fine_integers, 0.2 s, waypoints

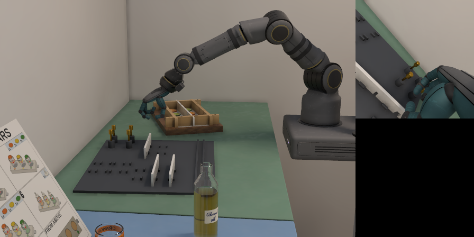R 626 132 942, 0 0 -100, 100 3 0, 7, tips 14 25 90, 15 54 92, 5 36 62. Base. Camera 368 1724 1370, 11 -96 -25, -99 -11 -1
62589,13170,94245,21857,22549,-80,745,1437,2527,9048,1483,5431,9155,484,3634,6226,0,0,0

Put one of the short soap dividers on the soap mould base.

63571,15479,90792,21564,22800,39,742,1428,2536,9056,1477,5447,9162,477,3636,6239,27,0,0
